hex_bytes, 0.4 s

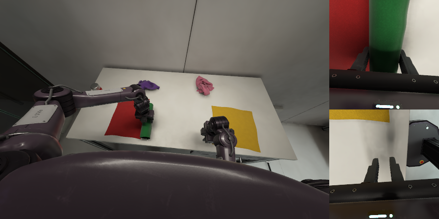R 243 683 198, 0 100 0, -9 0 -100, 22. L -121 714 319, 0 100 0, 100 0 -9, 57. Base. Head 5 60. Camera 1640, 0 87 50, 100 0 0

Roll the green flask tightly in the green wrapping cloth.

806801801800800800CD17FD9A98A4800800800884800800800800800
